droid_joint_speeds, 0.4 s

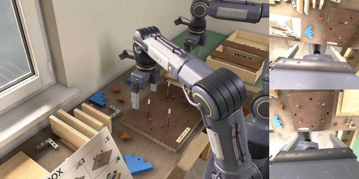R joints -5 7 14 88 -21 92 20, 397 -204 343, 0 0 -100, 0 -100 0, 110. L joints -26 18 0 82 -18 90 28, 430 121 333, 0 0 -100, 0 -100 0, 110. Torso joints 462. Base. Camera 59 745 908, 44 -67 -60, -83 -56 1

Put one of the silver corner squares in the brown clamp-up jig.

[0.00, -0.02, 0.00, 0.02, 0.00, 0.00, 0.00, 0.00, -0.01, -0.02, 0.00, 0.02, 0.00, 0.00, 0.01, 0.00, 0.000, 0.198, 0.011, -0.113]
